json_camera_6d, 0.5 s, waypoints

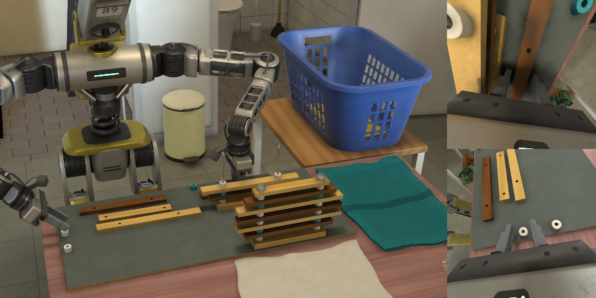R -438 200 1807, 68 51 52, 29 47 -84, 34. L 44 115 2019, -1 87 49, -31 -47 83, 42. Base. Camera 1112, 1 -87 -49
{"right": {"position": [-0.438, 0.200, 1.807], "rotation": [0.670, -0.722, -0.171, 0.289, 0.466, -0.837], "gripper": 0.034}, "left": {"position": [0.044, 0.115, 2.019], "rotation": [-0.951, 0.143, -0.274, -0.309, -0.467, 0.828], "gripper": 0.042}, "base": [0.000, 0.000, 0.000]}

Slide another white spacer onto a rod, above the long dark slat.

{"right": {"position": [-0.438, 0.200, 1.807], "rotation": [0.670, -0.723, -0.171, 0.289, 0.465, -0.837], "gripper": 0.034}, "left": {"position": [0.043, 0.116, 2.019], "rotation": [-0.951, 0.145, -0.273, -0.309, -0.463, 0.831], "gripper": 0.018}, "base": [0.000, 0.000, 0.000]}
